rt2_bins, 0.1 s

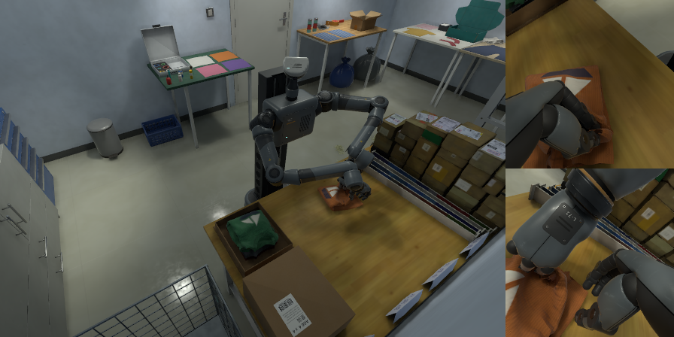R 572 49 91, -5 1 -100, 6 100 1, 31, tips 17 23 124, 26 70 125, 6 70 125, -15 71 121. L 449 103 46, -19 36 -91, 0 93 37, 0, tips 16 -35 123, 24 -50 125, 6 -50 124, -13 -48 121. Base. Camera 1048 -860 1103, -63 38 -68, 52 85 0

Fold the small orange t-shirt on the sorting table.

0 128 128 128 128 128 128 173 128 128 128 128 128 128 128 128 128 128 128 128 128 128 128 128 129 128 254 128 128 128 128 128 128 128 128 128 128 128 128 128 128 128
